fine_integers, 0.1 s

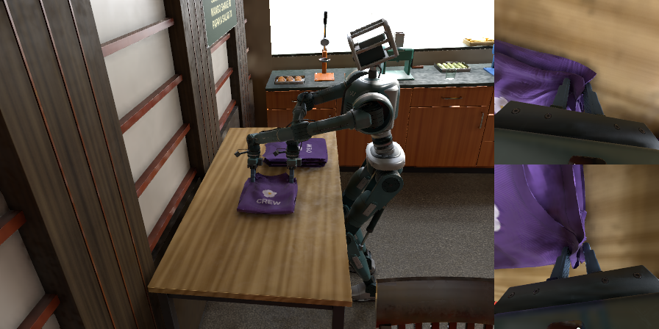R 408 166 819, 4 21 -98, 2 -98 -21, 25. L 606 163 819, 5 22 -97, 1 -98 -22, 26. Base. Camera 287 1871 1811, 18 -87 -46, -98 -16 -7
40775,16566,81882,-29308,-175,-576,2530,60566,16324,81871,-29233,-63,-817,2570,0,0,0

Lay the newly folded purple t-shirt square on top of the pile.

40803,16762,81676,-29338,-169,-516,2329,60597,16499,81660,-29225,-70,-790,2279,0,-3,-1
